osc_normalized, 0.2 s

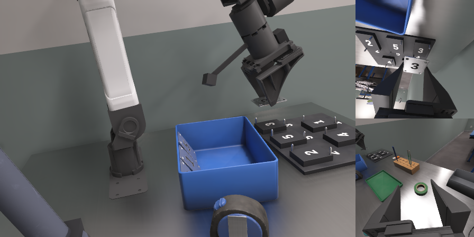R 309 -385 133, 71 64 -28, 69 -72 9, 75. L 382 322 93, 45 0 -89, 4 100 3, 50. Camera 99 -251 293, 14 93 -34, 97 -19 -12

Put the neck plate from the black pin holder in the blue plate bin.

[0.000, 0.000, 0.000, 0.000, 0.000, 0.000, -1.00, -0.216, -0.169, 0.102, 0.008, 0.044, -0.101, -0.06]
